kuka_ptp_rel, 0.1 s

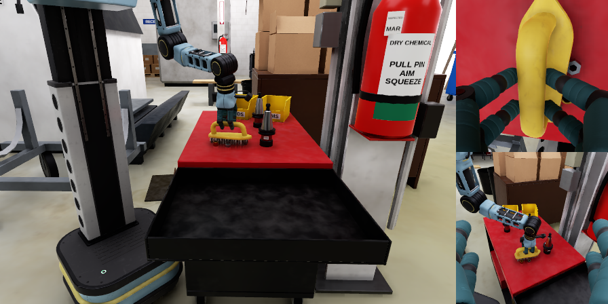R joints 38 31 -22 92 121 -90 24, 446 -70 1200, -28 94 -18, 95 30 7, 112, tips 19 -66 131, 19 66 131, -19 66 131, -19 -66 131. L joints -11 14 -1 95 -1 -95 127, 311 347 756, -17 24 -95, 53 -79 -30, 19, tips 19 16 130, 19 -19 131, -19 -18 131, -19 17 130. Torso joints 806. Camera 1034 -347 1022, -68 65 -35, 69 72 0

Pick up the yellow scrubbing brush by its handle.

L: PTP_REL {A1 1.77, A2 -1.56, A3 -1.44, A4 -1.43, A5 -1.29, A6 -0.53, A7 1.08}
L: GRIP(3.9)
L: SET_thumb({thumb_x 0.0, thumb_y 1.2, thumb_z 1.2})
